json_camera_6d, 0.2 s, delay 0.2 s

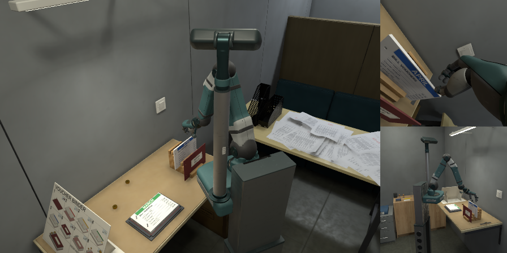R -2 40 1662, 12 57 81, -79 -44 43, 19, tips 15 30 125, 21 64 126, 4 64 126. Base. Camera 1188, -4 -84 -54
{"arm": {"position": [-0.002, 0.040, 1.662], "rotation": [-0.606, 0.692, -0.393, -0.786, -0.444, 0.430], "gripper": 0.019, "thumb": [0.015, 0.030, 0.125], "index": [0.021, 0.064, 0.126], "middle": [0.004, 0.064, 0.126]}, "base": [0.000, 0.000, 0.000]}

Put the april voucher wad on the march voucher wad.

{"arm": {"position": [0.006, 0.039, 1.677], "rotation": [-0.611, 0.706, -0.358, -0.781, -0.462, 0.421], "gripper": 0.019, "thumb": [0.015, 0.030, 0.125], "index": [0.021, 0.064, 0.126], "middle": [0.004, 0.064, 0.126]}, "base": [0.000, 0.000, -0.001]}
